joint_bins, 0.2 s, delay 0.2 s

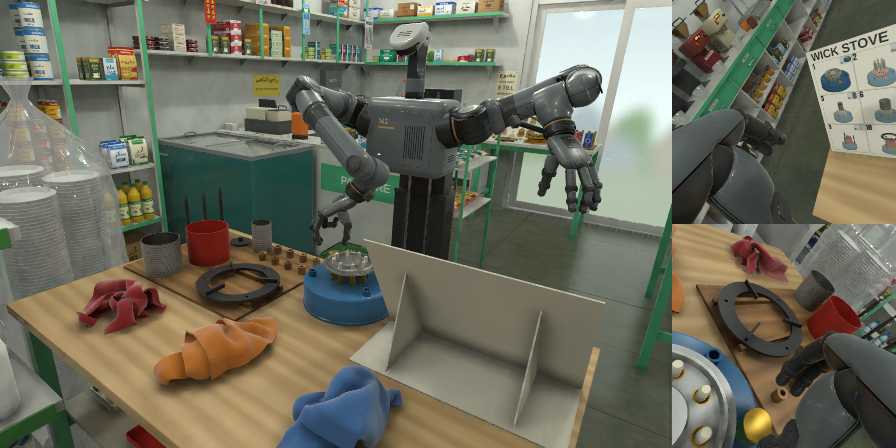R joints 105 24 -107 85 -94 88 -40, 503 -5 139, 0 0 -100, 47 -88 0, 52, tips 17 13 123, 27 81 125, 6 81 124, -13 40 66. L joints 71 139 -74 116 -91 59 -132, 399 523 332, 0 0 -100, -70 -71 0, 96, tips 17 13 122, 29 -106 123, 6 -107 125, -18 -107 121. Torso joints 683. Camera 1417 636 579, -78 -53 -33, -57 82 2

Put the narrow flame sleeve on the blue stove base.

131 156 119 158 116 118 125 210 128 128 128 128 128 128 128 128 128 128 128 128 128 128 128 128 128 128 128 255 128 128 128 128 128 128 128 128 128 128 128 128 128
